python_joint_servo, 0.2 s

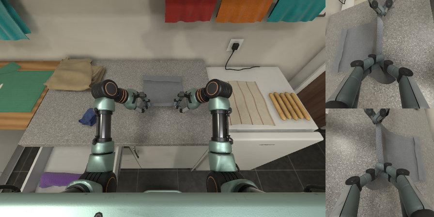R joints 12 -8 103 26 -95 1, 536 -70 249, 29 55 -78, 94 0 35, 0, tips 0 -7 145, 12 -1 145, -12 8 146. L joints 12 -7 103 27 -95 1, 534 76 249, 29 -55 -78, -94 0 -35, 0, tips 0 6 145, 12 2 144, -12 -8 147. Torso joints 840. Base. Head 0 56. Camera 125 0 829, 56 0 -83, 0 -100 0
right.servo_j([0.217, -0.139, 1.799, 0.448, -1.660, 0.023])
right.gripper.move(0.000)
right.move_thumb(0.000, -0.007, 0.145)
right.move_index(0.012, -0.001, 0.145)
right.move_middle(-0.012, 0.008, 0.146)
left.servo_j([0.212, -0.115, 1.806, 0.475, -1.659, 0.025])
left.gripper.move(0.000)
left.move_thumb(0.000, 0.006, 0.145)
left.move_index(0.012, 0.002, 0.144)
left.move_middle(-0.012, -0.008, 0.147)
torso.move(0.840)
base.move(0.000, 0.000, 0.000)
head.move(0.000, 0.980)

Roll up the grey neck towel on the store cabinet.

right.servo_j([0.203, -0.140, 1.854, 0.459, -1.681, 0.023])
right.move_thumb(0.000, 0.009, 0.137)
right.move_index(0.012, -0.008, 0.141)
right.move_middle(-0.012, -0.004, 0.141)
left.servo_j([0.195, -0.115, 1.867, 0.488, -1.674, 0.022])
left.move_thumb(0.000, -0.010, 0.137)
left.move_index(0.012, 0.009, 0.141)
left.move_middle(-0.012, 0.006, 0.141)
